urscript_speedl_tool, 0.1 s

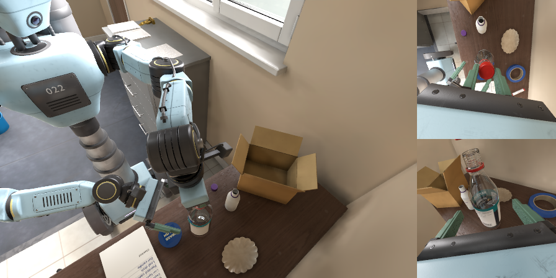R -63 567 197, 91 39 -13, -14 -1 -99, 110. L -5 443 190, 19 98 5, 26 0 -96, 33. Camera 722, 3 77 64, 100 -4 0

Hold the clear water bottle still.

speedl(in_tool([0.000, 0.000, 0.000, 0.00, 0.00, 0.00]), a=5) # right
rq_move(0) # right
speedl(in_tool([0.000, 0.000, 0.000, 0.00, 0.00, 0.00]), a=5) # left
rq_move(255) # left
